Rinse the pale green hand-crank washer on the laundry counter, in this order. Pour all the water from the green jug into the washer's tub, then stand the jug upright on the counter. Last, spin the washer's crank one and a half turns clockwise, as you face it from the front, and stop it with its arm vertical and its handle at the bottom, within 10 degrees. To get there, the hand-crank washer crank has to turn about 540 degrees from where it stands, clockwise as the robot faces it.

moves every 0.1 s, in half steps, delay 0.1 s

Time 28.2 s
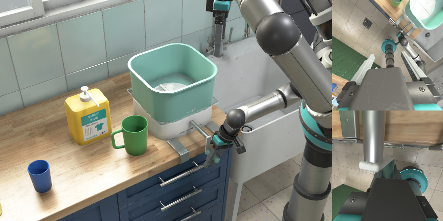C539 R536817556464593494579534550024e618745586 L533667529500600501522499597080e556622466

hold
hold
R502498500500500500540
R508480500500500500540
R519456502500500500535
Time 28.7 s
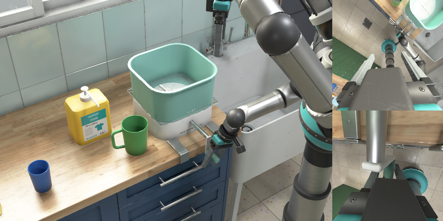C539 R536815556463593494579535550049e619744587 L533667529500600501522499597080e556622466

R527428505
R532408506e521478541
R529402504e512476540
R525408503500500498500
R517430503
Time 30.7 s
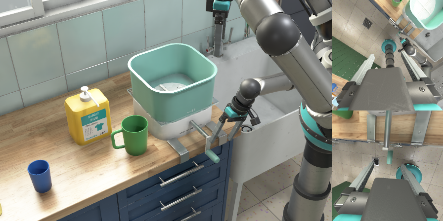C539 R545785558464593493579534550079e623738598 L533667529500600501522499597080e556622466

hold
hold
hold
hold
hold
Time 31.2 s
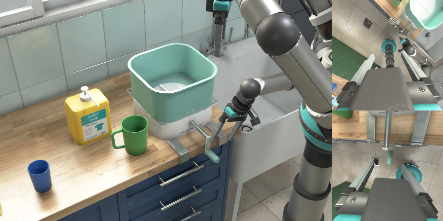C539 R545785558464593493579534550079e623738598 L533667529500600501522499597080e556622466

done
